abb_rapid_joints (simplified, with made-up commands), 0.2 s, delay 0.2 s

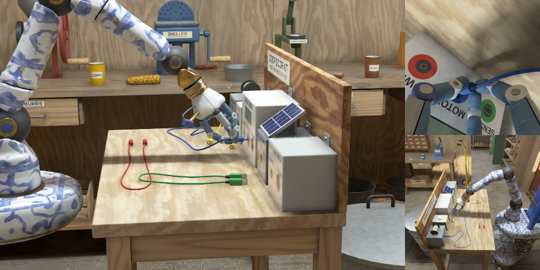R joints -5 18 -7 108 4 18 -103, 626 -15 55, 58 -3 -81, -11 99 -11, 8, tips 0 -14 146, 8 7 145, -9 8 145. Torso joints 405. Base. Camera 305 -1695 474, 14 96 -23, 99 -15 -1
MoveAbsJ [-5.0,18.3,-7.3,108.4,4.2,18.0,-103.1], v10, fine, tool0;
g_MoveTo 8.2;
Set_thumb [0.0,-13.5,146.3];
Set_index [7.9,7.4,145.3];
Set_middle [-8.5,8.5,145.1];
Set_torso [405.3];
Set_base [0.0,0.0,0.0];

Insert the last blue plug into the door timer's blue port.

MoveAbsJ [-4.8,19.3,-7.0,106.9,4.3,18.7,-103.2], v30, fine, tool0;
g_MoveTo 25.4;
Set_thumb [0.0,14.9,127.2];
Set_index [-21.5,-12.5,118.1];
Set_middle [20.7,-11.3,118.7];
Set_base [0.0,0.1,0.0];
